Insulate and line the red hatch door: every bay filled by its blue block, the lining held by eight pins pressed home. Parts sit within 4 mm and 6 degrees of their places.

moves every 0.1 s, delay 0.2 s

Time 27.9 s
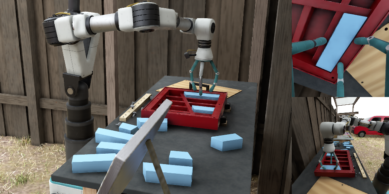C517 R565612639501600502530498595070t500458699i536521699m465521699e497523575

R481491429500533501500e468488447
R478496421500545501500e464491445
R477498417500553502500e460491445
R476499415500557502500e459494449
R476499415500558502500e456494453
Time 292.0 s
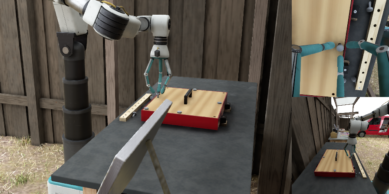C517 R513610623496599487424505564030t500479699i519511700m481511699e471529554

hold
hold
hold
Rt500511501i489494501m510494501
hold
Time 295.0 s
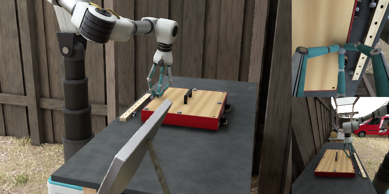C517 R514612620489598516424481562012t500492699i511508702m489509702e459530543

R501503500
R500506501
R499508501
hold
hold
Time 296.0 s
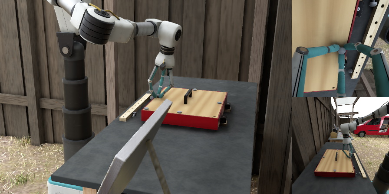C517 R514613620486597520425477561012t500490701i513506702m490508702e459530543

Rt500501500i483486492m512490494
Rt500503498i481489492m511491495
hold
Rt500501500i496499499m506495498
Rt500500501i501499500m501500500
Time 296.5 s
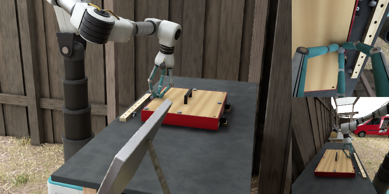C517 R514613620486597519425477561012t500490700i512505702m489509702e459530543

Rt500499501i502499500m499500500
Rt500497501m499500499
R498499502497500498500t500495501i501499499m499499499
R496493505491500494500t500494501i502500499m498499499
R494487508486500491500t500488501i504503499m494500499
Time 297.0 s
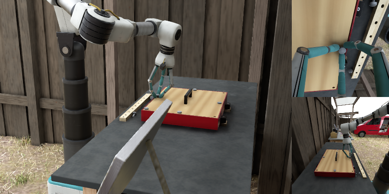C517 R514613620486597519425477562016t500490700i515506702m487512702e459530543

R493482510484500488500t500486499i505505498m492502498
R494483509486500489500t500494499i503504499m496501499
R496489506t500500499i500502499m500499499
hold
Rt500502500
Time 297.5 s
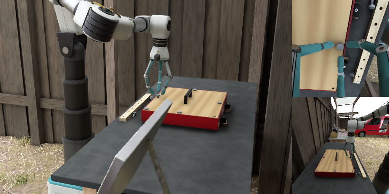C517 R513608621500600501423499564031t500478700i519511700m481511700e462529545

Rt500501500
hold
Rt500503500i497498500m502499500
Rt500509500i493496500m507496500
R500500502t500512500i490494500m510494500
Rt500505498i494497498m506497498
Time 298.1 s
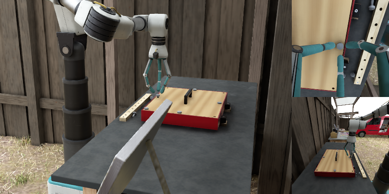C517 R513608621500600500423500564022t500483700i515509700m484509699e463529545

R500501502t500515494i480489492m519489492
Rt500501500i498499500m502499500
R499501501t500507498i491495497m509495497
R499503501t500502500i498499500m502499500
R499505501t500500501i499499500m501500500
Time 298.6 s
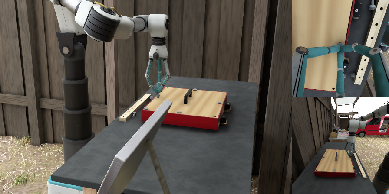C517 R513608622500600500423500564000t500493698i505503698m495503698e463529545

R500507501t500500501i498499500m501499500
R500507501t500498501i502501501m498501501
R499508501
R499510501m499501501
R499513501i502501501
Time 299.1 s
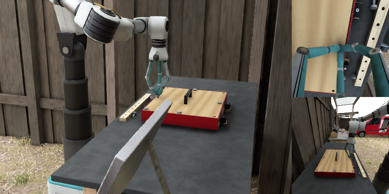C517 R513611621500600500423500564003t500492699i506504698m493504699e462530546

R499515501i503501502
R499514501t500501500m501500500
R499512501t500505499i498498501m506497498
R499505501t500507498i496498500m509496497
R498501501
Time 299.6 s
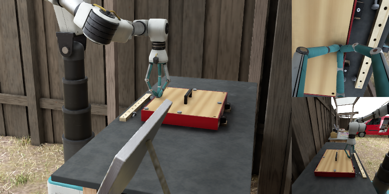C517 R513613622500600500423500564002t500492699i505503696m492504699e462531546

R498500501i495497499m509495496
Rt500507497i495496499m511494496
hold
Rt500506497i497498499m509495496
Rt500505498m508496496
Ri498499500m508496497
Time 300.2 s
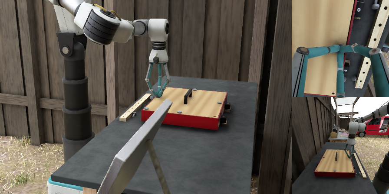C517 R513613622500600500423500564000t500493699i503502697m493504699e462531546

R498495502t500504499i500499500m506497497
R498487503t500498500i505502502m501500499
R498479508499499500500t500492500i510506502m494504500
R498476514499498499500t500490501i510506502m491506501e510488503
R497479522498492497500
R497483530498484494500
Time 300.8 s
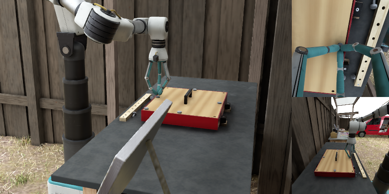C517 R513609622500600500423500563012t500487699i511506699m490506699e464529546

R495490541495472491500
R492494552492461487500
R491497561488452485500
R490499566484447484500
R490501563483449485500
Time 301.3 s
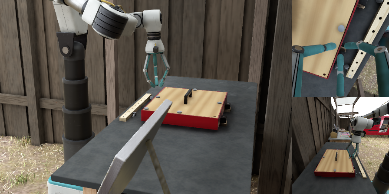C517 R512604639514599495405515528022t500483699i515508699m485509699e473527556

R491504556482455486500
R493509546484462489500
R494514535485468491500
R495522524485472492500
R497531514485473493500
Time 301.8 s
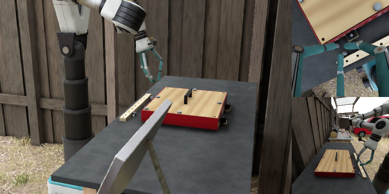C517 R510605659536593489410531468022t500483699i515508699m485509699e487524578

R499536507487477494500
R502535502491484496500
R503528500495491498500
hold
hold
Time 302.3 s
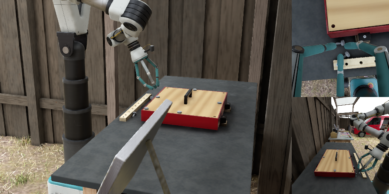C517 R511617663547587486428529437022t500483699i515509699m485509699e489526588

R500502501
hold
hold
hold
hold
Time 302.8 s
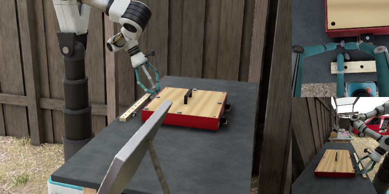C517 R511621662548587486429529435022t500483699i515509699m485509699e489526588

Rm519489492
hold
Rm518489491
Rm517490490
Rm517490489
Rm512493490
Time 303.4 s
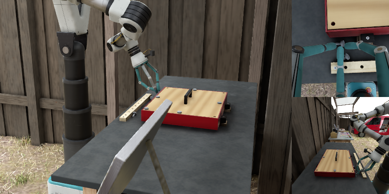C517 R511621662548587486429529435018t500483699i515509699m510494687e489526588

Rm507496492
Rm504498493
Rm504498493
Rm504498493
Rm503498493
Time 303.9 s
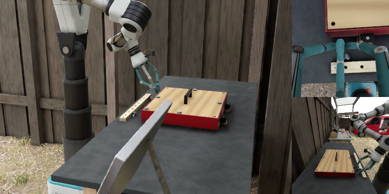C517 R511621662548587486429529435029t500483699i515509699m524486673e489526588

Rm503498493
Rm502499493
Rm502499494
R501502500500501500500m501500497
R503508498500503500500m500500499
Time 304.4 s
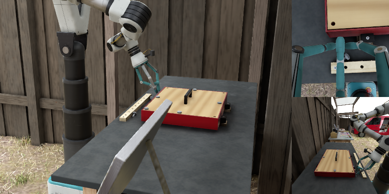C517 R511621662548587486429529435033t500483699i515509699m529483660e489526588

R505512497
R507514497
R507513498499501499500
R506511498
R504508499
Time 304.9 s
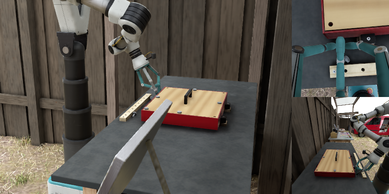C517 R513625661548587485428529437033t500483699i515509699m529483660e488528588

R502505500500500500500
hold
hold
hold
hold
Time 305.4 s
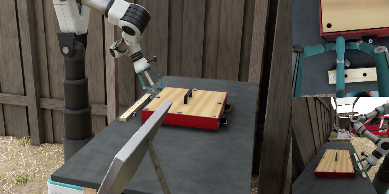C517 R515627661548586484428529437033t500483699i515509699m529483660e488529589

Rt500503501i497498501
hold
Rt500503501i497498501
R500499501t500505500i496498500
Rt500506499i495497499
Rt500506499i495497499
Rt500506499i495497499
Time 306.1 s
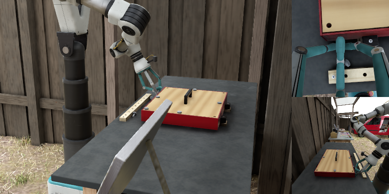C517 R515627661548586484428529437025t500489701i510506700m529483660e488529589

Rt500507498i495496499
Rt500508498i495495498
Rt500508497i494494497
Rt500508497i494493497
Ri495492497
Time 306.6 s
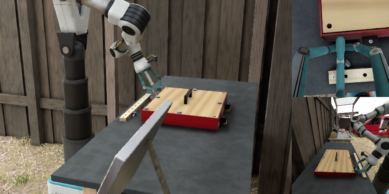C517 R515627661548586484428529437022t500492700i509506701m529483660e488529589

hold
hold
R498494502
R497486502501502501500
R497474503504509502500
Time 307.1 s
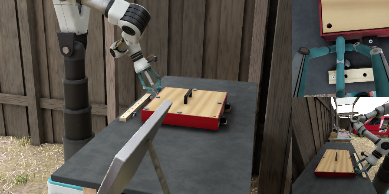C517 R515627661548586484428529437022t500493700i509506701m529483660e488529588

R498465502507516504500
R499461502510523506500
R502463501510526507500
R505469498509526507500
R510476495508524506500
